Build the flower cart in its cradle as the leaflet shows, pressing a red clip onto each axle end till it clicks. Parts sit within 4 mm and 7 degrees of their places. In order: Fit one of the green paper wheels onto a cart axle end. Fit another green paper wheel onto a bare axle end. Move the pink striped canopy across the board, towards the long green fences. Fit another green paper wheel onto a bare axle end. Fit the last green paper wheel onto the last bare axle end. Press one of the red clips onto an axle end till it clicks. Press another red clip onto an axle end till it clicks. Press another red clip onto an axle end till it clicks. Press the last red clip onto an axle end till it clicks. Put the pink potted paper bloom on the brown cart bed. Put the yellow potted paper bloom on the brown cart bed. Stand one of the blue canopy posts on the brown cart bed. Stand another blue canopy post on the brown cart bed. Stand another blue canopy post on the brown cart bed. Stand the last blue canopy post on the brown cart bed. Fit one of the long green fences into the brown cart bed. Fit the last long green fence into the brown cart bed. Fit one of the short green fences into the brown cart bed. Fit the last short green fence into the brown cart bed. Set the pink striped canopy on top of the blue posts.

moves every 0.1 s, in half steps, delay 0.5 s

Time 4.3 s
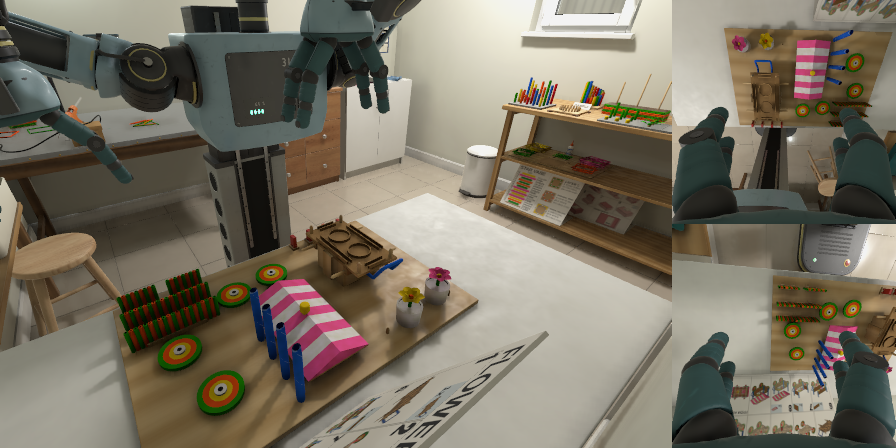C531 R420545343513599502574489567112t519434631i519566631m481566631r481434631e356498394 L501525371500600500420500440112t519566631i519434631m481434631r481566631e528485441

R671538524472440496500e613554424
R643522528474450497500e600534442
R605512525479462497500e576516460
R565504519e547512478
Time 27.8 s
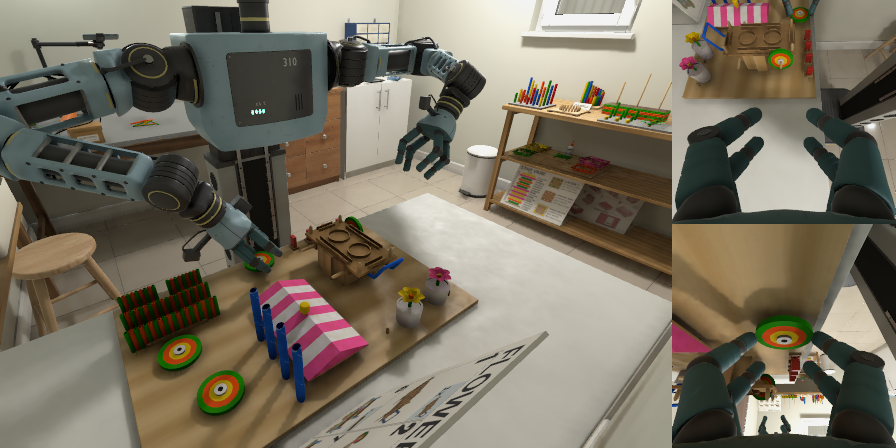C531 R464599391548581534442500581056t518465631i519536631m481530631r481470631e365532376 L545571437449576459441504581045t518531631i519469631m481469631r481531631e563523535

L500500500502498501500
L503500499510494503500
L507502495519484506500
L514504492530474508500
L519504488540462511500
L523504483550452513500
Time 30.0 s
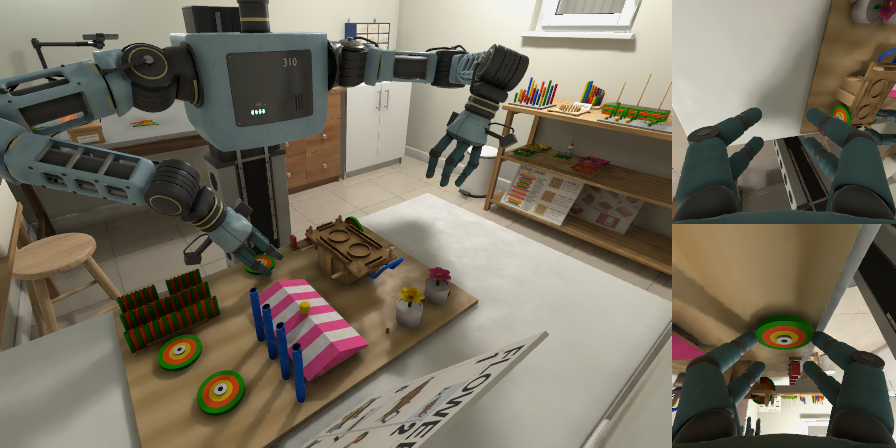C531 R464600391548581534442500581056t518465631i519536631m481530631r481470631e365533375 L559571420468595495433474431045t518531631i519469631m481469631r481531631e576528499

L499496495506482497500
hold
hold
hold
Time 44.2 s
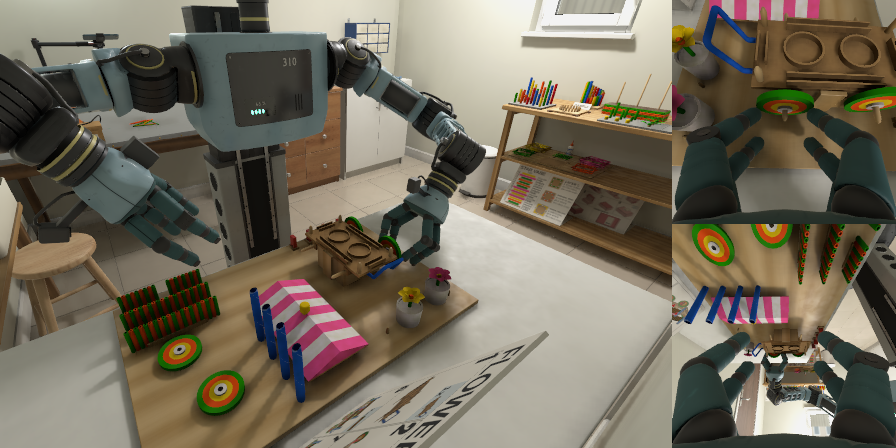C531 R452560348548581534441500581070t518457631i519543631m481542631r481458631e365525375 L532597392447576463439496580046t518531631i519469631m481469631r481531631e567558489

L490498494
hold
hold
hold
hold
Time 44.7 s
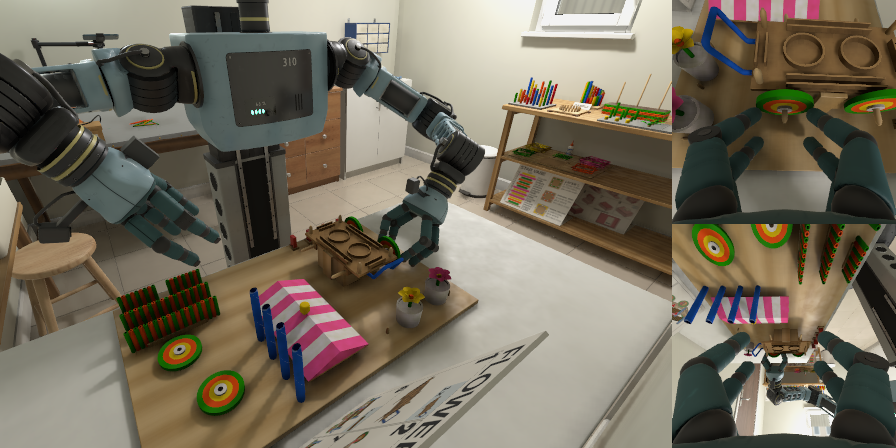C531 R452560348548581534441500581070t518457631i519543631m481542631r481458631e365525375 L531598392447576463440496580046t518531631i519469631m481469631r481531631e566558489

hold
hold
hold
Lt501501500
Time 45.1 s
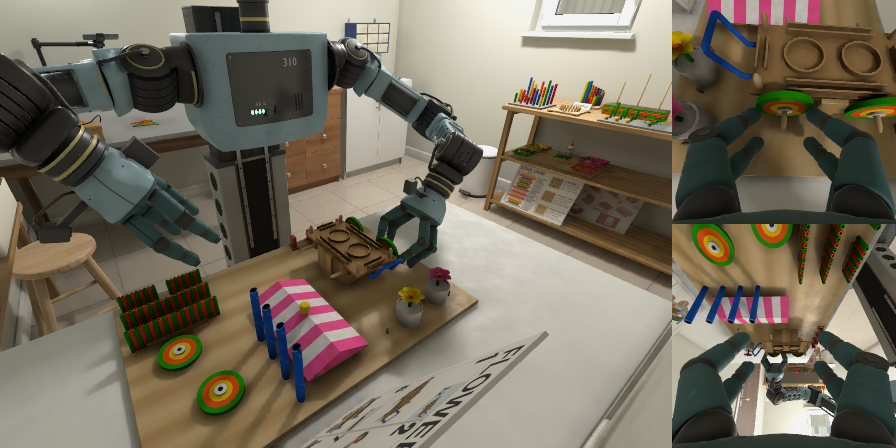C531 R452560348548581534441500581070t518457631i519543631m481542631r481458631e365525375 L530597391447576463439496579046t518531631i519469631m481469631r481531631e566558488

hold
hold
Li500501499
Rt500502500i500498500m500497500r500503500 Lt500498500i500503500m500502500r500497500
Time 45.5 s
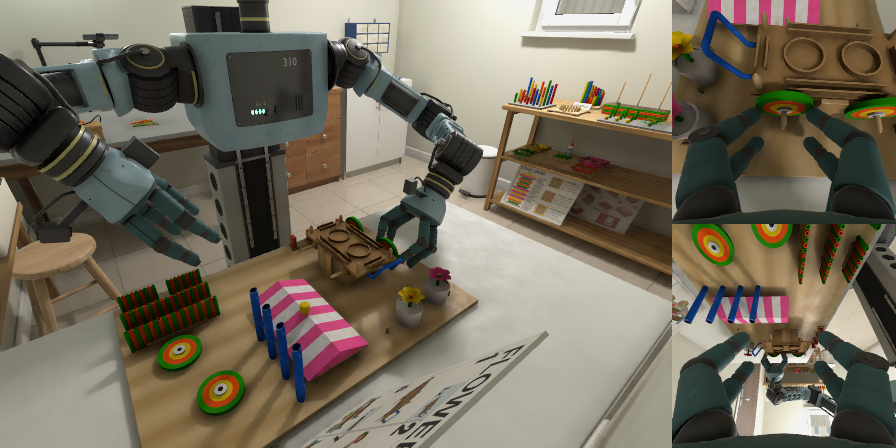C531 R452560348548581534441500581070t518457631i519543631m481542631r481458631e365525375 L530597391447576463439496579046t518531631i519469631m481469631r481531631e566558488

R507504504496498502500t500512500i500489500m500488500r500512500 L507492508t500492500i500509500m500508500r500492500
R518508505493494505500t500512500i500489500m500488500r500512500 L520480518t500495499i500508499m500507499r500492498
R528514507487492506500t500512500i500489500m500488500r500512500 L521458528505490503500t500491498i500514497m500514497r500486496
R536516509484490507500t500510500i500488500m500489500r500511500e531516474 L516434537515476511500t500491497i500515496m500513496r500487496
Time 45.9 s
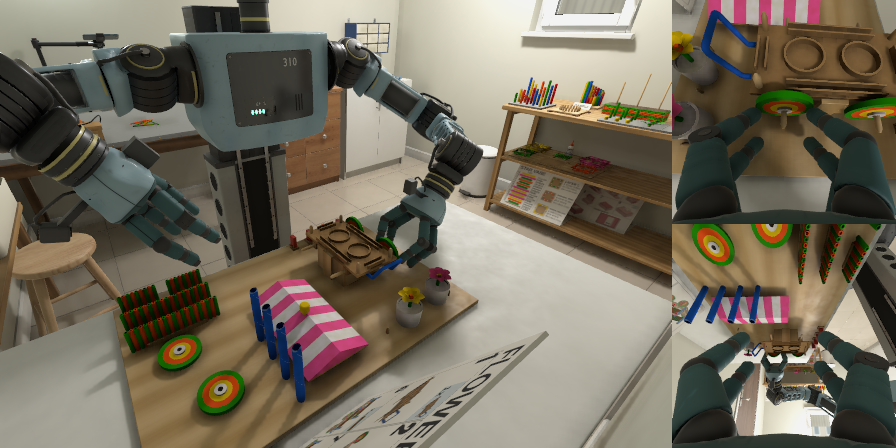C531 R452560348548581534441500581070t518457631i519543631m481542631r481458631e365525375 L530597391447576463439496579046t519531631i519469631m481469631r481531631e566558488

R541518509482488511500t500505500i500495500m500495500r500505500e537516471 L499434543529456519500t500494499i500509498m500505499r500496499
R544520511481486512500t500505500i500494500m500495500r500505500 L481452549544438527500i500510498r500500501
R550524513479484513500i500496499 L467474550553424532500t500492498i500512497m500499500r500501500
R556528511478482515500t500501500i500498500m500499500r500501500 L461486552558414535500t500491498i500513496m500502499r500498499
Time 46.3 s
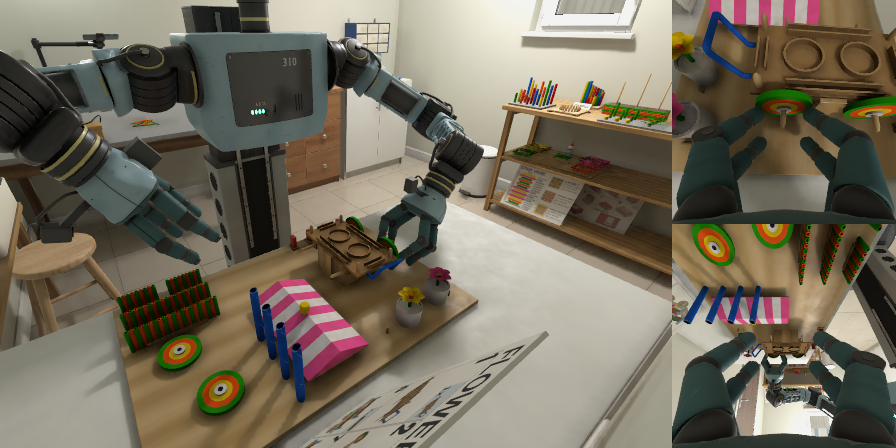C531 R453560348547582534441501580054t518466631i519536632m481535631r481465631e366526374 L530597392447576463440496580039t519527631i519472631m481474631r481525631e566558488

R558528512476480514500t500501500i500498500m500499500r500501500 L458490550559410538500t500490498i500515496m500504499r500495499
R559530513477480517500 L456492549559410538500t500491498i500513496m500509498r500491498
R559528513477478517500 L455490546559410538500t500503502i500496503m500495503r500505503
R549524512480482514500 L463492536547426531500t500502501i500497502m500498502r500503502
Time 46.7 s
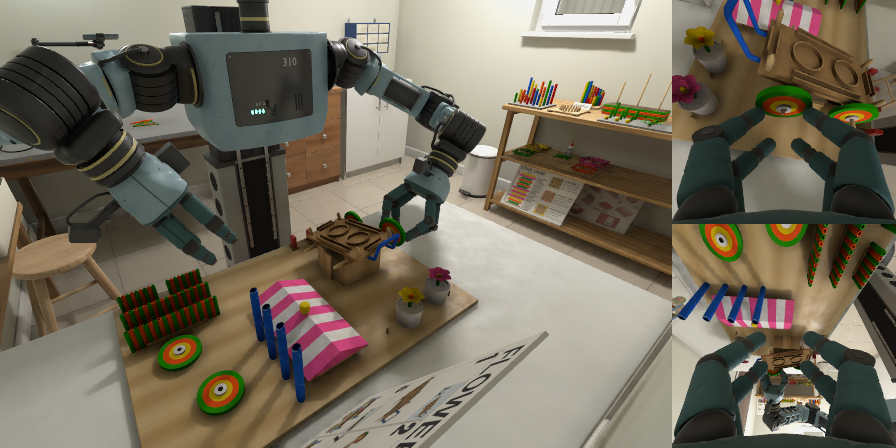C531 R458563349542586530436504577038t518474631i519528632m481527631r481474631e371529370 L532589396448577462430486570039t519527631i519472631m481483628r481516628e569553494

R531514506 L477494524532452521500t500504502i500493503m500493503r500508503
L489498512
Li500497501
hold
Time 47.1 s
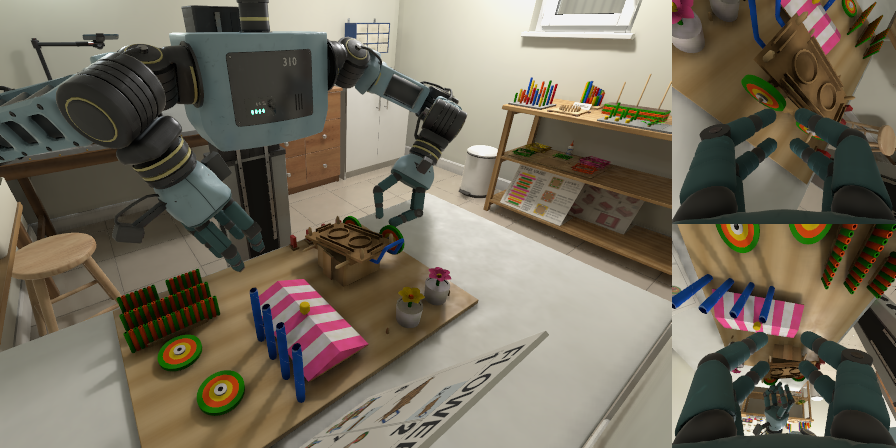C531 R467568350531592523428507569033t518476631i519525631m481525631r481475631e380533364 L526586405451579463413454518015t519517629i519486628m481486628r481513628e570551500

hold
hold
R528514507490488510500
R558532512479476520500
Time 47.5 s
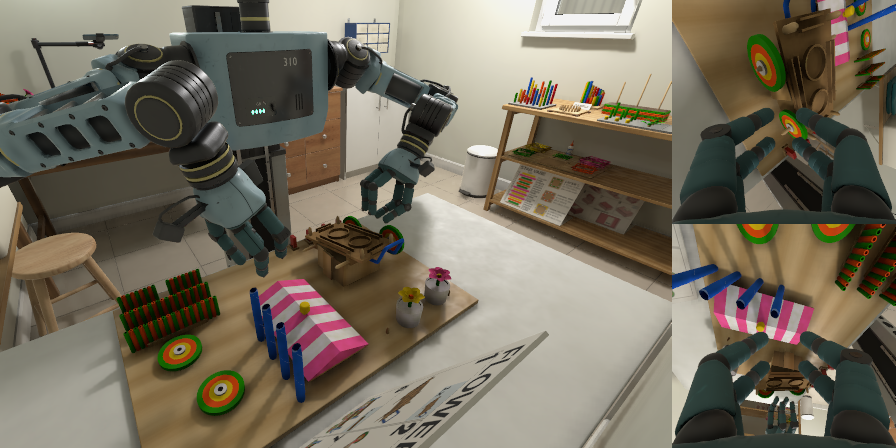C531 R473571351523596517422507562032t518476631i519524631m481524631r481476631e388535361 L521585409452580463421443480022t519520631i519482630m481482630r481518630e570550502

R590552517469464531500
R603564517466458536500
R583566515471466530500
R550562513
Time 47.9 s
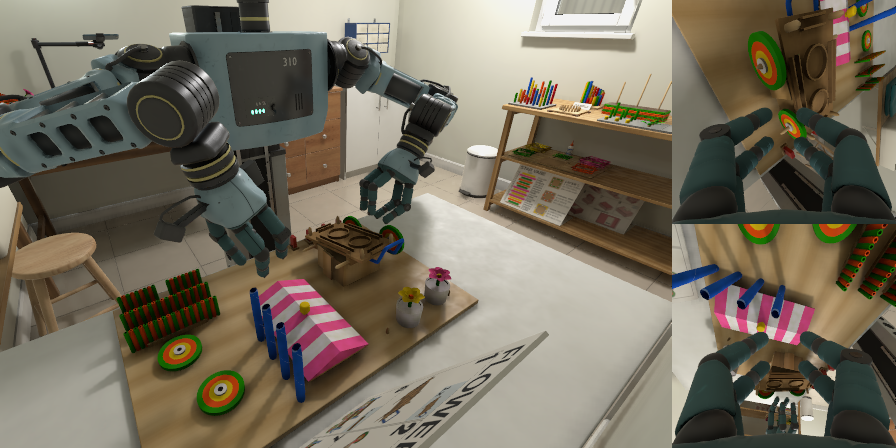C531 R473571351523596517422508562032t518476631i519524631m481524631r481476631e388535361 L521585409452580464421442479024t519520631i519480631m481481631r481519631e570550502

R521546507
R505530503
hold
hold
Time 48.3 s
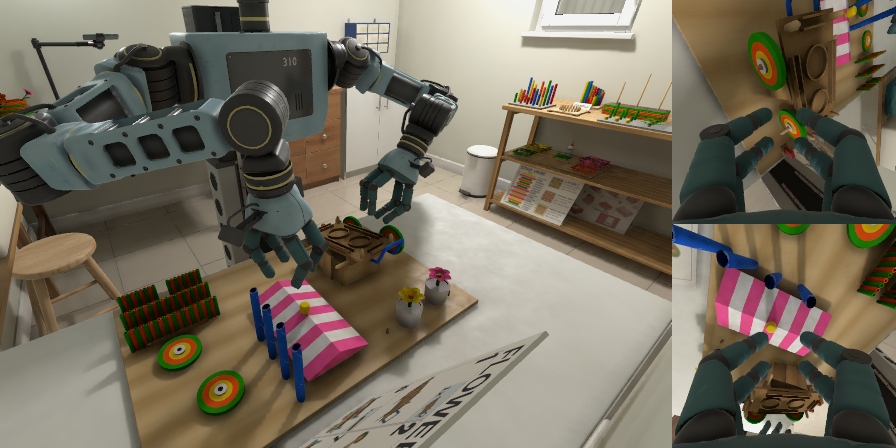C531 R483578353509599508413504549032t518476631i519524631m481524631r481476631e404538358 L521585409452580464421443479024t519520631i519480631m481480631r481519631e570550502

hold
hold
hold
hold
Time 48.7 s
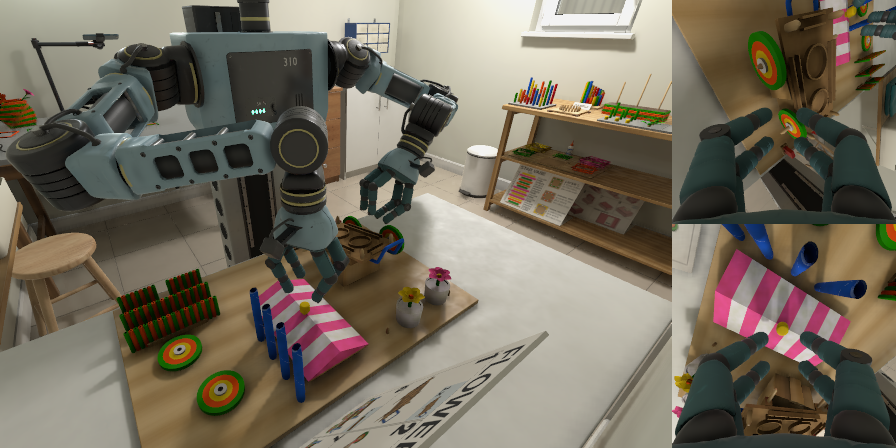C531 R490586354500600501409500541032t518476631i519524631m481524631r481476631e414540358 L521585409452580464421442479024t519520631i519480631m481480631r481519631e570550502

hold
R497498501
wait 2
R497514501
R497530501497500501500
R497538501
R499534502
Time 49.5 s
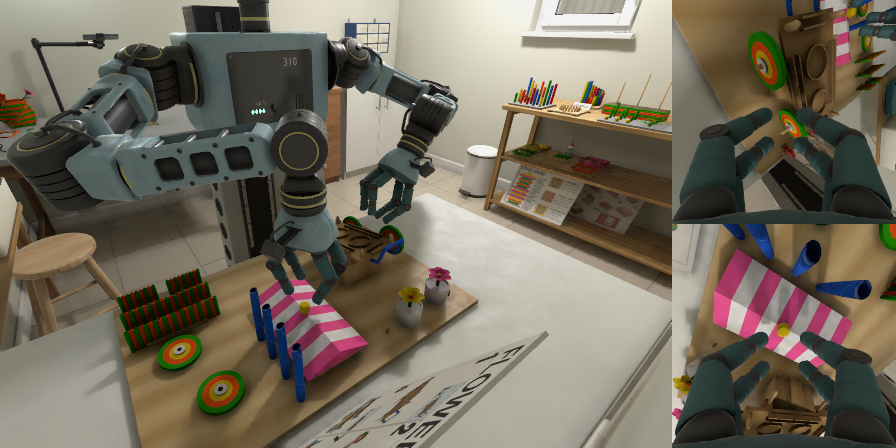C531 R490587354500600500409500541032t518476631i519524631m481524631r481476631e414541358 L521585409452580464421442479024t519520631i519480631m481480631r481519631e570550502

R499522502500500500500
R499512502
hold
hold
hold
